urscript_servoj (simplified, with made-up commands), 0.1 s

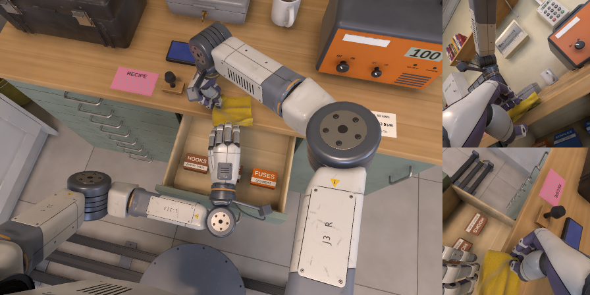R joints 90 7 -105 64 100 -69 -27, 583 2 185, -6 -48 -87, 12 87 -49, 0, tips 16 41 123, 21 56 125, 4 55 125, -12 51 122, -28 52 109. L joints 36 5 -90 95 -59 -99 89, 503 -61 178, 83 15 -54, -53 -9 -84, 40, tips 15 -19 124, 21 -74 126, 4 -74 125, -13 -75 122, -28 -76 110. Torso joints 663. Base. Camera 225 -125 890, 32 11 -94, 23 -97 -4
right: servoj([1.5712, 0.1163, -1.8398, 1.1190, 1.7524, -1.2044, -0.4689])
right: rq_move(255)
right: set_thumb([0.016, 0.041, 0.123])
right: set_index([0.021, 0.056, 0.125])
right: set_middle([0.004, 0.055, 0.125])
right: set_ring([-0.012, 0.051, 0.122])
right: set_little([-0.028, 0.052, 0.109])
left: servoj([0.6271, 0.0903, -1.5628, 1.6604, -1.0235, -1.7364, 1.5519])
left: rq_move(149)
left: set_thumb([0.015, -0.019, 0.124])
left: set_index([0.021, -0.074, 0.126])
left: set_middle([0.004, -0.074, 0.125])
left: set_ring([-0.013, -0.075, 0.122])
left: set_little([-0.028, -0.076, 0.110])
set_torso([0.663])
set_base([0.000, 0.000, 0.0000])

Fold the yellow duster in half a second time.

right: servoj([1.5730, 0.1103, -1.8370, 1.1120, 1.7543, -1.2086, -0.4701])
right: rq_move(213)
right: set_thumb([0.015, 0.028, 0.124])
right: set_index([0.021, 0.066, 0.125])
right: set_middle([0.004, 0.067, 0.126])
right: set_ring([-0.012, 0.065, 0.123])
right: set_little([-0.029, 0.064, 0.109])
left: rq_move(111)
left: set_thumb([0.015, -0.012, 0.124])
left: set_index([0.021, -0.081, 0.125])
left: set_middle([0.004, -0.081, 0.125])
left: set_ring([-0.013, -0.082, 0.122])
left: set_little([-0.028, -0.083, 0.110])
